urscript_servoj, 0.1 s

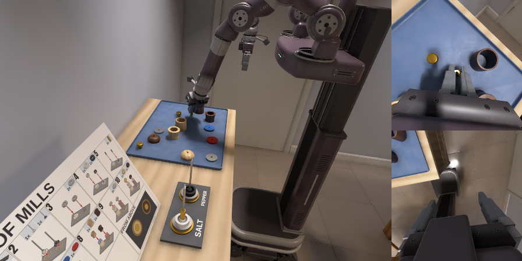R joints 7 10 46 126 -8 -2 1, 266 -213 1063, 0 1 -100, 0 -100 -1, 94. L joints -10 58 55 50 104 22 32, 494 32 887, 28 -42 -86, -83 -55 0, 13. Torso joints 920. Base. Camera 347 1103 1431, 9 -85 -52, -98 -16 8
servoj([0.1194, 0.1827, 0.7941, 2.1981, -0.1452, -0.0327, 0.0246]) # right
rq_move(0) # right
servoj([-0.1688, 1.0165, 0.9686, 0.8733, 1.8134, 0.3876, 0.5669]) # left
rq_move(221) # left
set_torso([0.920])
set_base([0.000, 0.000, 0.0000])

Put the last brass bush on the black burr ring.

servoj([0.1183, 0.1807, 0.7954, 2.1990, -0.1439, -0.0332, 0.0244]) # right
servoj([-0.0710, 0.8712, 1.0572, 0.9597, 1.7994, 0.4124, 0.5069]) # left
rq_move(255) # left
set_base([0.000, 0.000, -0.0004])
